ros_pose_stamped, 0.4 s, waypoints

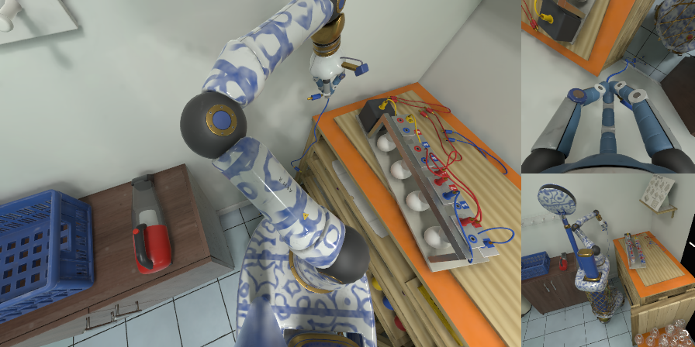R 507 -20 1141, 13 -32 -94, -35 87 -34, 0, tips 0 -5 148, 5 4 149, -6 4 149. Base. Head 3 63. Camera 3 154 1576, 45 2 -89, 5 -100 0
pose: {position: {x: 0.5067, y: -0.0201, z: 1.1412}, orientation: {x: -0.188, y: 0.967, z: -0.170, w: 0.034}}
gripper: {position: 0.0000}
thumb: {thumb_x: 0.0000, thumb_y: -0.0050, thumb_z: 0.1476}
index: {index_x: 0.0050, index_y: 0.0043, index_z: 0.1487}
middle: {middle_x: -0.0063, middle_y: 0.0040, middle_z: 0.1486}
base: {forward: 0.0000, left: 0.0000, turn_left: 0.000}
head: {pan: 0.051, tilt: 1.098}

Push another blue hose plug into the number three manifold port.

pose: {position: {x: 0.5067, y: -0.0200, z: 1.1417}, orientation: {x: -0.188, y: 0.967, z: -0.170, w: 0.034}}
gripper: {position: 0.0150}
thumb: {thumb_x: 0.0000, thumb_y: 0.0111, thumb_z: 0.1380}
index: {index_x: -0.0160, index_y: -0.0088, index_z: 0.1329}
middle: {middle_x: 0.0148, middle_y: -0.0081, middle_z: 0.1337}
head: {pan: 0.049, tilt: 1.098}
